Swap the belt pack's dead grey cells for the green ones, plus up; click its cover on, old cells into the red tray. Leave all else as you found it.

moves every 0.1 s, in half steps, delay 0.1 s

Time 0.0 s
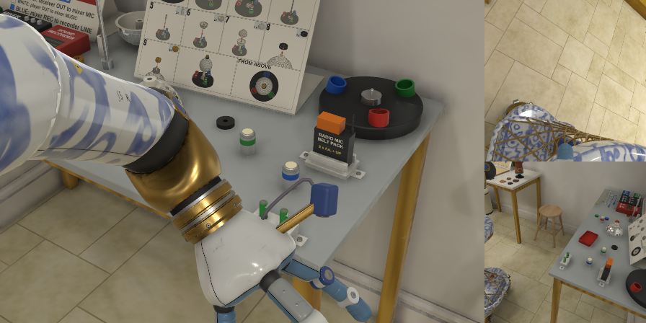C536 R519616332559566453445489417142t500418647i571541647m429541647e462533295

hold
B502500500
B507500500
B515499500
B522499500
B528499500
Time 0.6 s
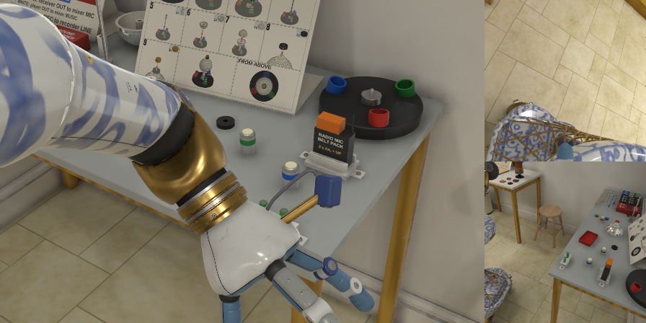C536 R522616337559566453445489417142t500418647i571541647m429541647e465533300

B533499500
B538499499
B543498499
B545498500
B547498500
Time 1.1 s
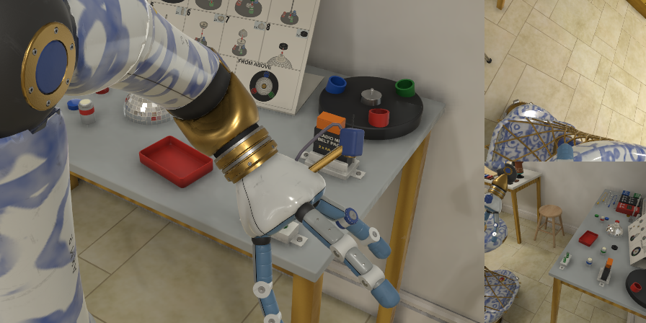C536 R529616355559566453445489417142t500418647i571541647m429541647e471533316

B548498500
B548498500
B545498499
B542498499
B538499500
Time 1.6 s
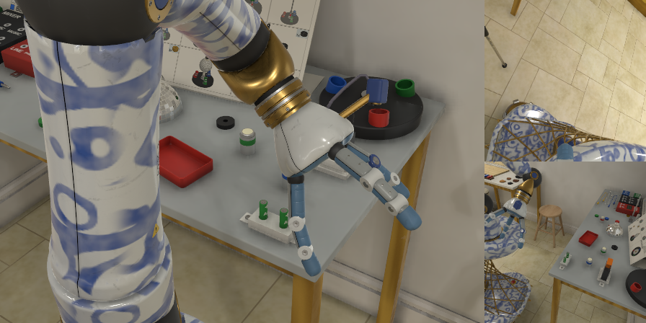C536 R540616381558566453445489417142t500418647i571541647m429541647e483533344

B533499500
B528499500
B521499500
B514500500
B506500500
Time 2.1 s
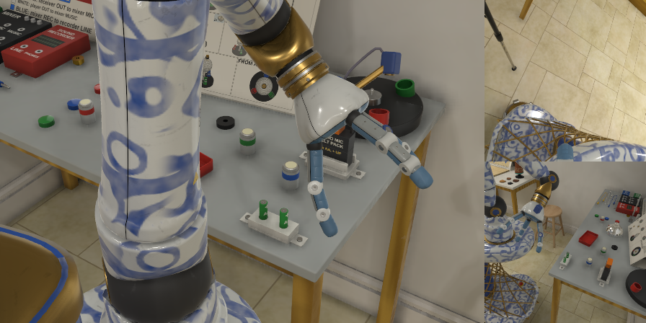C536 R545617394558566452445489417142t500418647i571541647m429541647e488533357

hold
hold
hold
R500500513504510500500t500501500i499500500m501500500
R499500529510522498500t500507500i494497500m506497500
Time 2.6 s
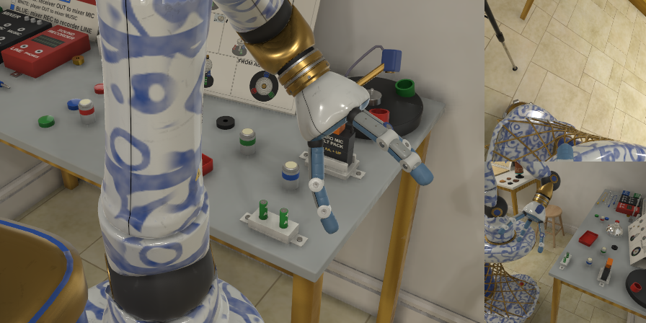C536 R545616395557567452443490419142t500418647i570541647m430541647e488533359

R497500550518536496500t500512500i490494500m510494500
R498500566525548495500t500511500i491494500m509494500
R497500580531556496500t500508499i491495499m509495499
R497500584534562495500t500506500i491495500m509495500
R497500584534564495500t500505500i490495500m510495500
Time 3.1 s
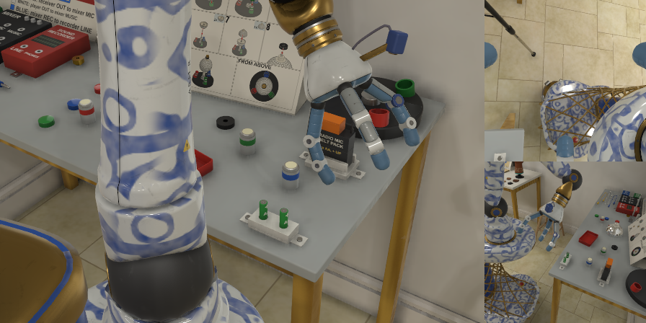C536 R544617411538576447415507448116t500433647i557533647m443533647e483534378

R496500588534564495500t500506500i490494500m510494500
R497498586534564495500t500507500i490494500m510494500
R497498586534566495500t500508500i490494500m510494500
R497500584534566495500t500508500i490494500m510494500
R497500586537566494500t500508500i490494500m510494500e509522540
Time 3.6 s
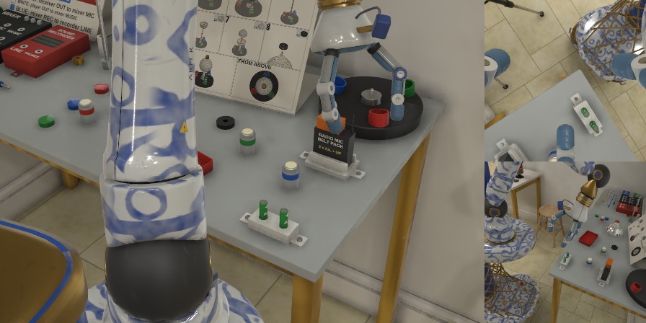C536 R541617438510591460404519519083t500445647i540523647m460523647e484543402

R496498583536566496500t500508500i490494500m510494500
R494498582534566495500t500509500i489494500m511494500
R494500582535566493500t500512500i495497500m505497500
R494500582537566494500t500512500i495497500m505497500
R494498582536566496500t500512500
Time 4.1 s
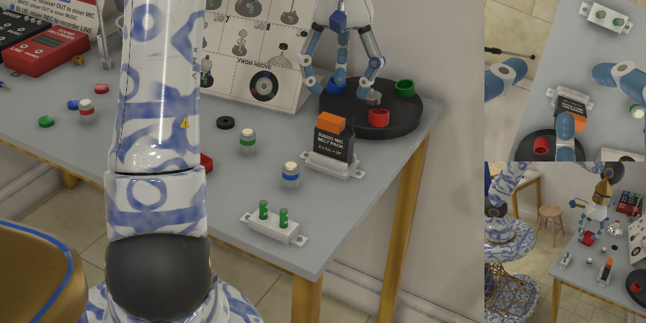C536 R539617462499600491436507576054t500461647i529516647m471517647e485547408

R494498582534564495500t500503499i493496498m507496498
R492500581535566493500t500510497i485491494m515491494e476502508
R492508581535566493500t500502500i499500500m501499500
R494530578531558496500t500507499i495498499m504497499
R497552568527548496500t500499502i508505503m492505503
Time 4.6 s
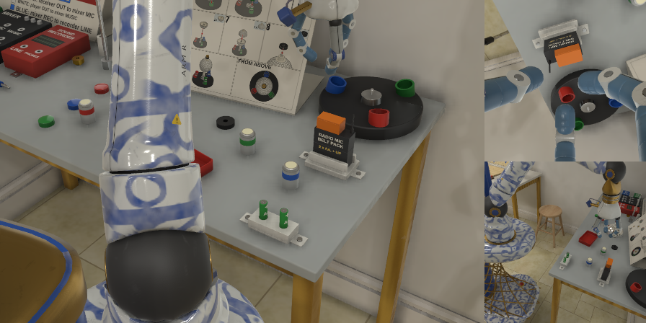C536 R537619484506598518485483597034t500470646i520511645m480511645e481548411

R500570545518530496500t500499501
R502576523508512497500
R504564509t500499500
R503546504
R500524500
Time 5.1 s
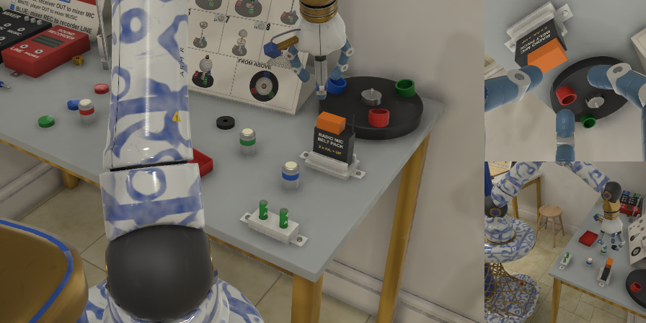C536 R538637493512596526503473596044t500470647i526515647m474515647e478554419

hold
R501500498502500501500
hold
hold
R505512503e496510512
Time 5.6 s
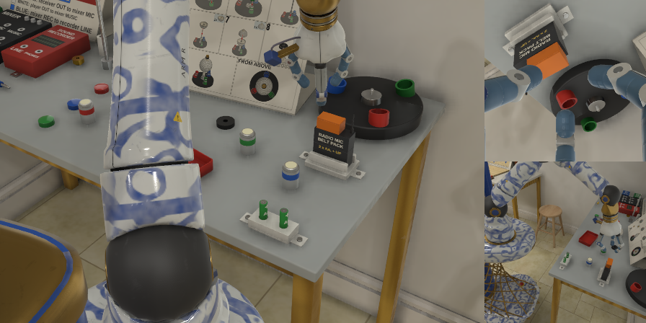C536 R538638493512596527503472596044t500470647i526515647m474515647e479554419

R512526506e502518519
R519544507498502499500
R524554506
R516552504501502498500
R508544502
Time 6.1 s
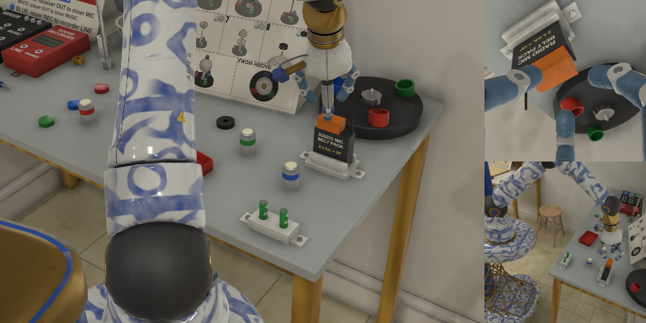C536 R543650495512596526504473596044t500470647i526515647m474515647e481560425

R502534501
R501526498
R499514497
R500504500
hold
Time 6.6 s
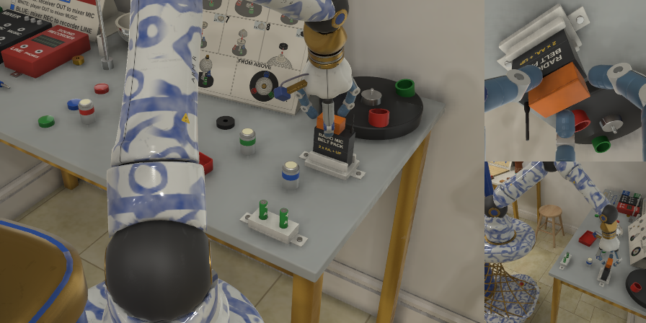C536 R543656495513596526504473596044t500470647i526515647m474515647e482562426

Rt500503500i497498500m503498500
Rt500505500i495497500m504497500
Rt500505500m505497500
Rt500505500i495497500m505497500
Rt500505500i495497500m505497500
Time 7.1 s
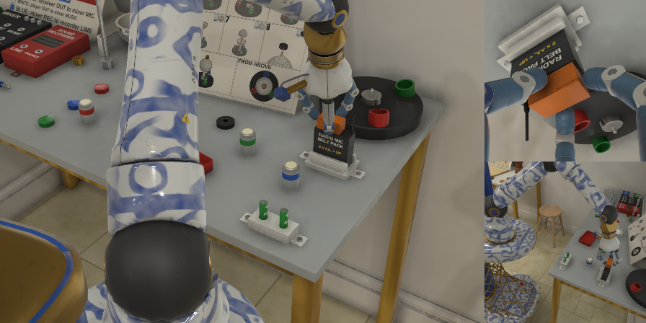C536 R543656495513596526504473596034t500475647i522513647m478513647e482562427

Rt500505500i495497500m505497500
Rt500503499i495497498m505497498
Rt500510495i486492492m514492492
R500500500t500517491i478487486m522487486
Rt500519490i476486485m523486485
Rt500518491m521485486
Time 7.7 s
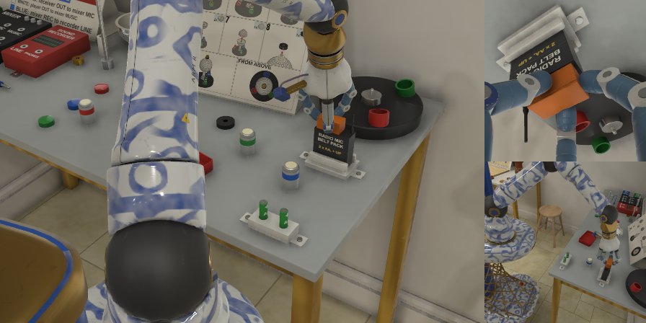C536 R543656495513596526504473596024t500479646i517510645m484511645e482562427

Ri479488488m519485488
hold
hold
R503496499
R503490499
R500488500
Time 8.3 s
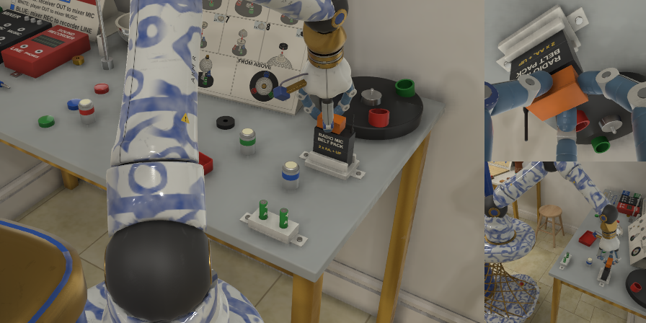C536 R543656495513596526504473596024t500479646i517510645m484511645e482562426

R497488501t500512495i486491493m513488493
R500476500m512488493
R498462499
R480450492t500513494i487492493
R455446482499500502500
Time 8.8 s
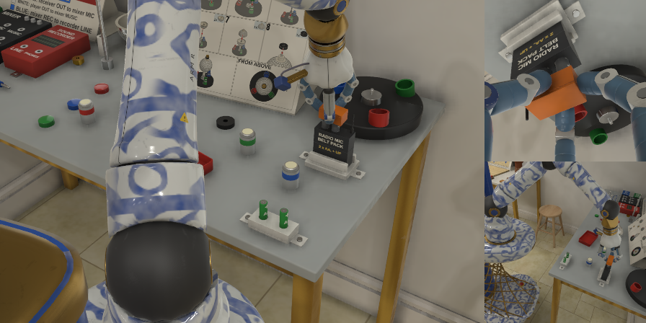C536 R542648495513596527504473596025t500478646i516510645m482510646e480558423

R424470468498498504500t500515494i487491493m515489492e454462458
R401498456497500505500t500517492i484490491m517487490e444462451
R388510452493500505500t500518491i482488490m519486488e442468450
R388516452488500505500t500519490i481488489m520485487e446478457
R400534458487500504500e453492474
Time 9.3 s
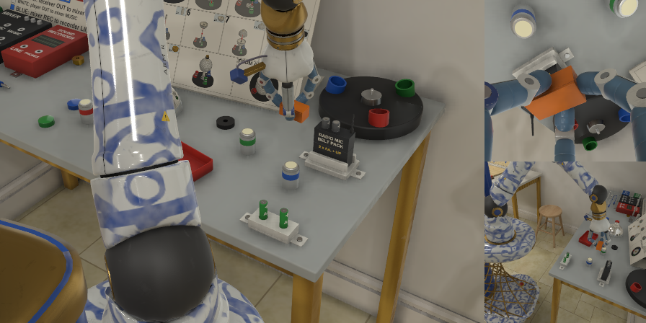C536 R518644484509597524504475597024t500478646i516509645m482509646e466548409

R417552464487500503500i482489489
R443570475490500502500
R467582485493502501500t500513494i489492494m514489492
R483582494t500514494i488492494m514488492
R492578494499500502500t500516493i486491492m517487490
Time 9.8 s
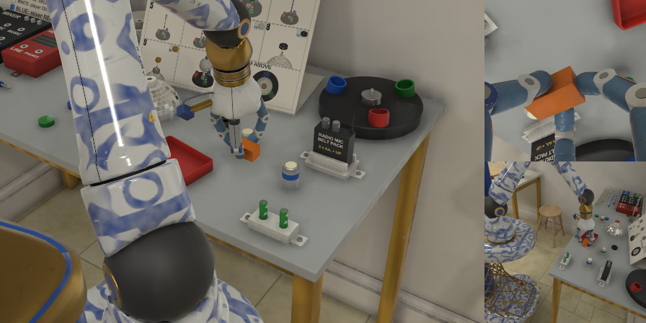C536 R501662477508598516505484599024t500478646i516509645m482509646e460553413

R497562496t500518491i483490490m519486488
R501544498t500519490i482489489m520485487e502522526
R500520500e497512514
R500506500500500500500t500514494i489493494m513488492e500504504
Rt500513494i490493495
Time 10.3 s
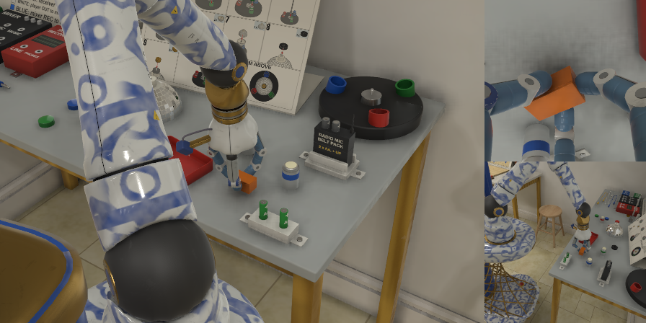C536 R500675476508598516505484599024t500479646i516509645m482509646e460557419

hold
R500498500
hold
hold
R500498500
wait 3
R502500501500498500500
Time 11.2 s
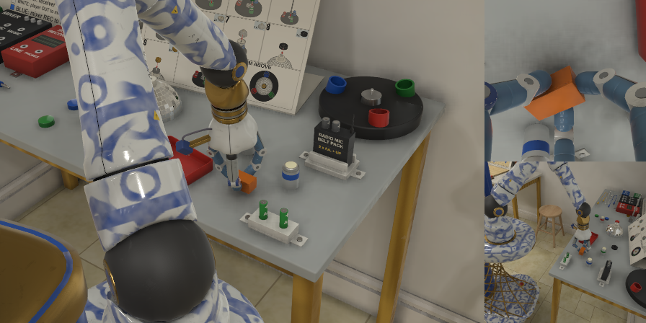C536 R500675476508598516505484599024t500478646i516509645m482509646e460557418

R502502501498496499500
R502502501496496500500
R501502503496498500500
R501504503496498498500
R502506501
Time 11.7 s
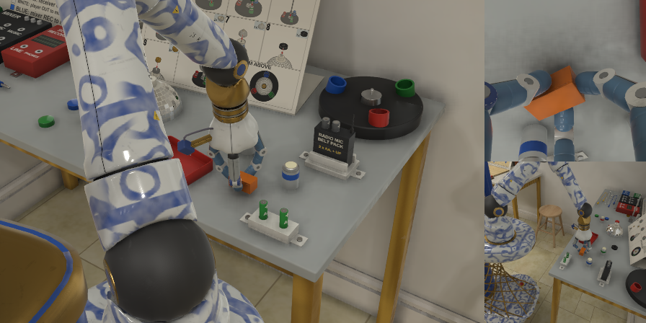C536 R501675477508599513502487599024t500478646i516509645m482509646e460559420

R500508500t500515493i491493495
R500510500
R500510500
R501508498
R501506498
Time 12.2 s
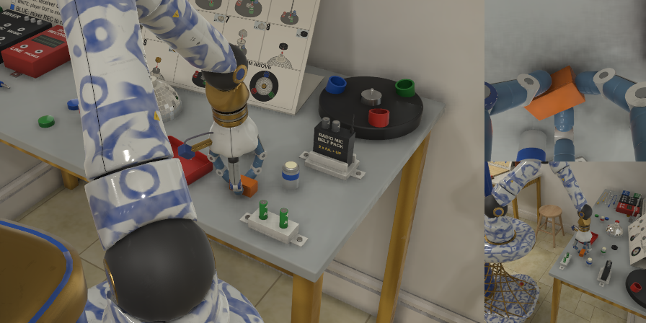C536 R501678477508599513502487599024t500478646i516509645m482509646e460560421

R500500500t499517492i488492494m515486490
Ri487491493m516485490
hold
Rt499518491
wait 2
Rt500514493i490493495m513489492
Rt500506498i496497499m505495498
Rt500499500i501500500m499500500
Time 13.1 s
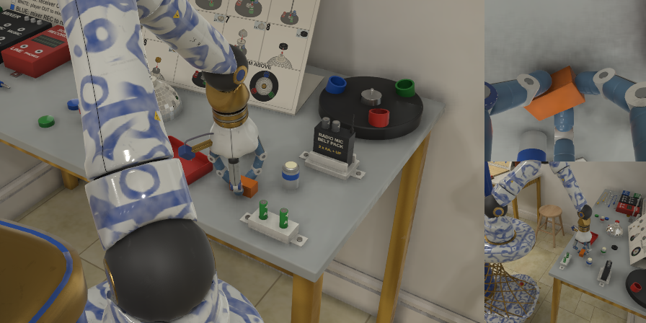C536 R501678477508599513502487599024t500478646i516509645m482509645e460560421

Rt500499500i501501500m499500500
R500500500t500499500i501501500m499501500
Rt500498500i502501500m499501500
Rm498501500
hold
Ri503502500m498501500
Ri503502500m498502500
R500498500t500499500i503503500
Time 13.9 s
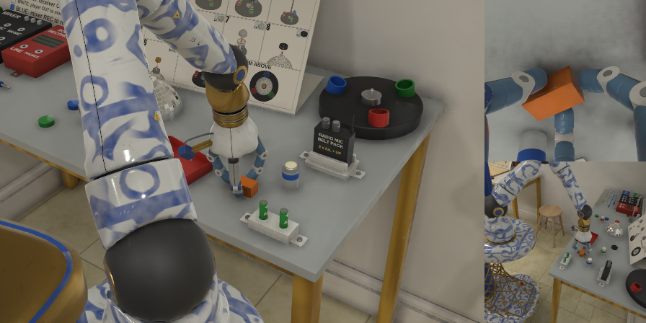C536 R501678477508599513502487599033t500474646i520511646m478512646e460560421

R500482500i502502501
R500462500
R500444500
R502430501
R507420504502500501500
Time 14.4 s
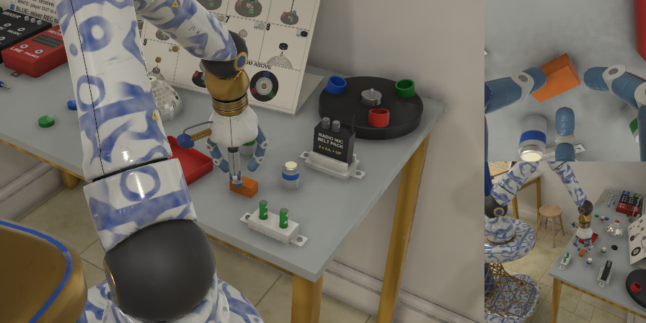C536 R501668477508599513502487599037t500473646i523513647m477513646e460555415

R512414506t500501500i498499500m501500500
R525410513504500500500t500504500i496498500m503498500e505476469
R540414518507500499500i496497500
R568438530509502500500t500504500i496498500m503498500
R599466544509502500500t500504500m503498500
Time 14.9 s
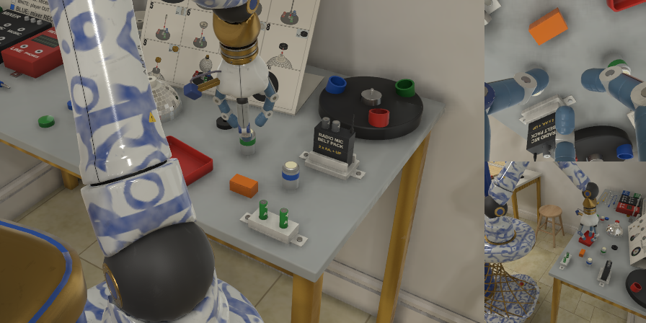C536 R508645480508598518502482598030t500477646i519511647m480511646e464548409

R614482554498502504500t500503499i495497498m504498499
R615488557487502509500t500501500i499499500m500500501
R608504553477500511500t500502500i497498499m502499500
R594520544474500511500t500507498i491495496m509495496
R557534525483502507500t500500501i499500500m501499500
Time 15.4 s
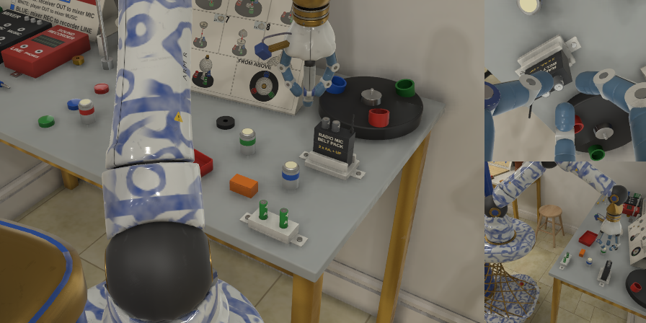C536 R535641493503600508504492600023t500480646i516509646m482510646e482563427

R520540508i504502502m498501501
R501524503500500500500
R500508500
R500502500
R498500499
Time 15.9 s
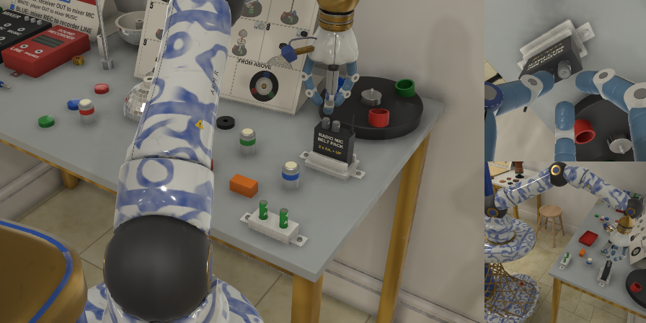C536 R542648496500600500505500600023t500481647i517509647m483509646e491574434

hold
R500510500
R498520499
R497526501e492510507
R498526499e492512507
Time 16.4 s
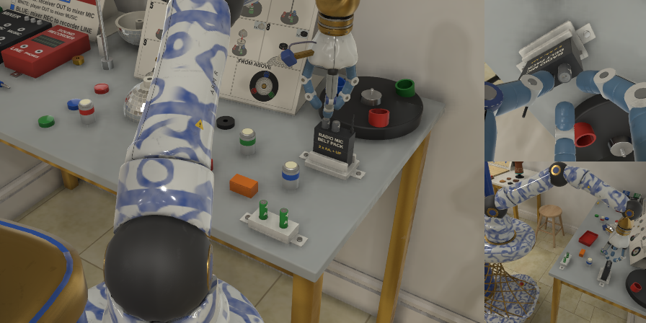C536 R542650496500600500505500600023t500480647i517510647m483509646e491574434

R500524500
R500520500
R500512500
hold
hold
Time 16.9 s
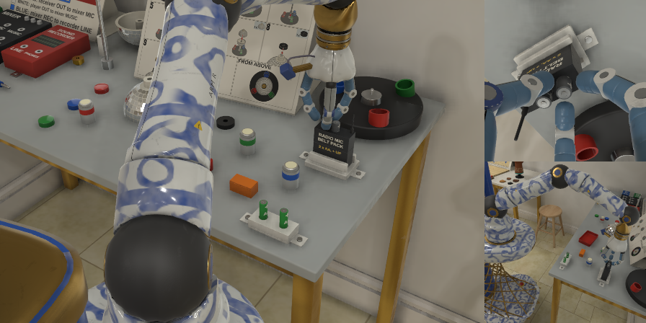C536 R542656496500600500505500600023t500480647i517510647m483509646e490577436

Rt500506500i495498500m504498501
hold
Rt500506500i495497500m505498500
Rt500506500i495497500m506497500
Rt500506500i495497500m505497500
Rt500503499i498498499m503498499
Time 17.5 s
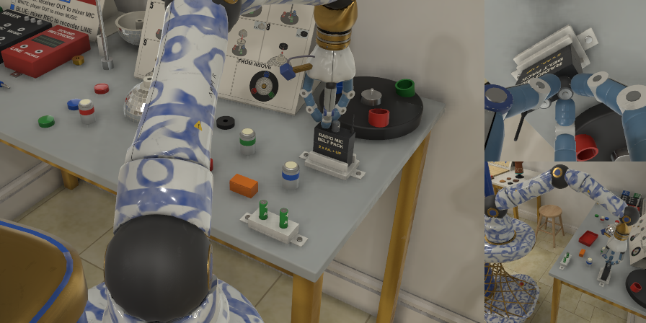C536 R542656496500600500505500600011t500487648i512507648m488507648e490577436

Rt500506496i493496495m507496495
R500502500t500509494i489493492m512493492
Rt500511494i487492492m513492492
Ri488493493
hold
